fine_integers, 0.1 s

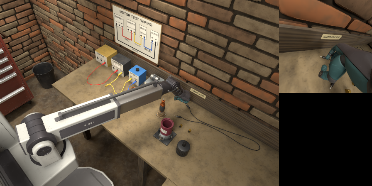R 842 -210 923, 5 19 -98, 75 -65 -9, 7, tips 18 29 104, 18 67 105, 6 36 87, -9 31 78, -18 32 70. Base. Camera -5 -612 1957, 50 46 -74, 68 -73 1
84239,-21033,92345,-27171,-12251,-1839,728,1756,2900,10427,1780,6664,10538,629,3590,8673,-860,3119,7832,-1781,3227,6985,0,0,0

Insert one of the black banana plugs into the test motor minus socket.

86250,-26049,90630,-26277,-14902,-2061,748,1759,2893,10429,1777,6640,10536,617,3589,8649,-885,3109,7689,-1743,3270,7031,0,-7,0
